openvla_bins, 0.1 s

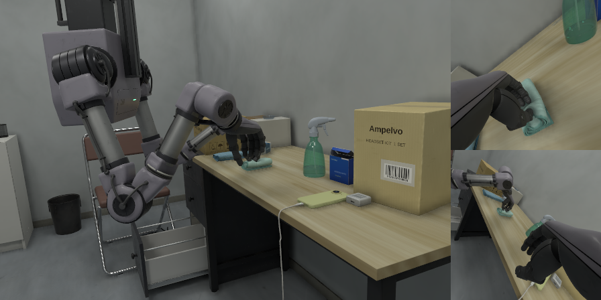R 51 19 951, 19 89 42, 46 -46 76, 32, tips 15 23 124, 23 70 125, 5 70 125, -13 71 122, -33 71 110. L 108 41 1417, 6 98 19, -89 14 -43, 12, tips 16 -37 121, 22 -63 124, 5 -67 124, -12 -65 122, -32 -65 110. Base. Camera 1108, -6 -98 -19

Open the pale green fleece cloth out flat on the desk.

128 128 128 128 128 128 83 128 128 128 128 128 128 128 128 128 128 128 128 128 128 128 128 128 128 128 128 128 19 128 127 128 128 129 128 128 129 128 128 129 128 128 128 128 128 128 128
